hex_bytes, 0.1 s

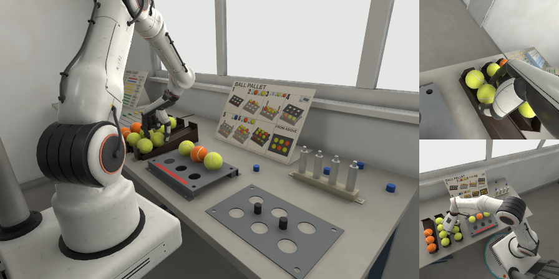R -245 369 982, 0 100 0, -94 0 34, 37, tips 22 26 176, 22 108 178, 9 61 100, -14 57 90, -30 56 80. Base. Camera 436, -2 37 93, 100 4 0

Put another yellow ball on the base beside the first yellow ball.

81A7E37A3800800800D958008008008008008008008008008008007F48028097EC800800800
